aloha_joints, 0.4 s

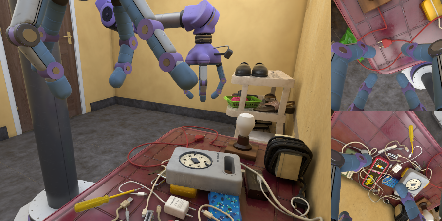R joints 29 15 80 68 -140 -31, 629 -385 851, 0 0 -100, 13 99 0, 69, tips 0 -50 179, 140 0 163, 0 39 179, -140 0 163. L joints 30 -11 61 27 -108 146, 662 138 729, 5 -3 -100, 27 -96 4, 71, tips 0 50 179, 41 0 179, 0 -41 179, -41 0 179. Camera 831 -609 893, -37 88 -29, 92 39 1
[0.530, -0.189, 1.059, 0.463, -1.880, 2.541, 0.36, 0.000, 0.050, 0.179, 0.041, 0.000, 0.179, 0.000, -0.041, 0.179, -0.041, 0.000, 0.179, 0.506, 0.269, 1.390, 1.191, -2.445, -0.547, 0.35, 0.000, -0.050, 0.179, 0.140, 0.000, 0.163, 0.000, 0.039, 0.179, -0.140, 0.000, 0.163]

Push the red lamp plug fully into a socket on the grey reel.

[0.511, -0.173, 0.961, 0.380, -1.670, 2.549, 0.26, 0.000, 0.038, 0.179, 0.038, 0.000, 0.179, 0.000, -0.038, 0.179, -0.038, 0.000, 0.179, 0.506, 0.269, 1.390, 1.192, -2.445, -0.547, 0.20, 0.000, -0.030, 0.179, 0.146, 0.000, 0.157, 0.000, 0.027, 0.179, -0.146, 0.000, 0.157]
